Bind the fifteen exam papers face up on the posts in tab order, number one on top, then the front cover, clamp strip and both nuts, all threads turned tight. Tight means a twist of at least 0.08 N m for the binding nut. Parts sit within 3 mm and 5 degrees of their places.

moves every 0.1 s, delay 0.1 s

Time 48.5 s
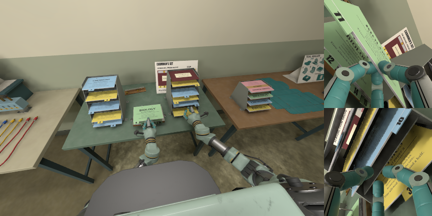C547 R545655385485521597503598479017t500484646i515508647m486509646e590626269 L470652359485503599499400503000t500509646i505496645m495495645e436641246 E491547

L498498499
hold
hold
L498499503500500500500
L498500508
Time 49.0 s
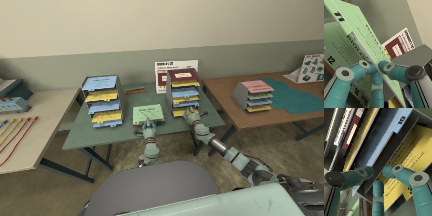C547 R544655385485521597503598479017t500484646i515508647m486509646e590626269 L470652359485503599499400503000t500509646i505496645m495495645e436641246 E491547

L496501516499500499500
L496502522
L496504522
L497505518
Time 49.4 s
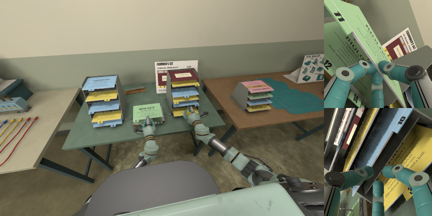C547 R544655385485521597503598479017t500484646i515508647m486509646e590626269 L469653364485504599499400504000t500509646i505496645m495495645e436640249 E491547

L497506511499500500500
L498506506
L498506502
L499504500
